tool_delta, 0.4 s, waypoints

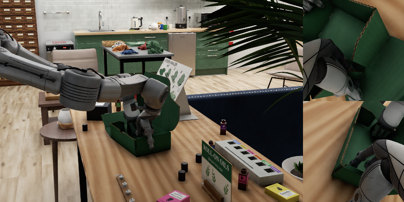R -26 514 1301, 6 99 -13, -34 14 93, 44, tips 10 1 134, 28 75 136, 7 47 78, -11 44 72. L -86 561 1559, 13 95 27, -31 -22 93, 0, tips 18 -40 123, 20 -54 121, 7 -49 68, -11 -47 61. Base. Camera 571, 0 26 97, 100 1 0

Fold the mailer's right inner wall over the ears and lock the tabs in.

R501496518503501500497t500500500i499493499m500500504r500499500 L499500501501500499501t503475487i503517488m500500500r500501499 B500500500
